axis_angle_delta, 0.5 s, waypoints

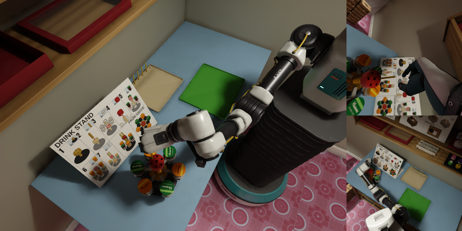R 679 -325 1109, -3 -48 -88, 94 -30 13, 8, tips 15 30 124, 15 63 125, 7 44 73, -10 42 64, -21 39 59. Base. Camera 819 -67 1745, -37 -38 -84, -72 69 0

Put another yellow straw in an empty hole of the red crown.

position: -14.2 -14.5 -3.7; rotation: 0.10 0.27 -0.96 6.8; gripper: 0.7; thumb: 0.0 0.1 0.0; index: 0.0 0.0 0.1; middle: 0.0 0.0 0.1; ring: 0.0 -0.1 0.2; little: 0.0 0.0 0.0
base: 0.0 0.0 0.0
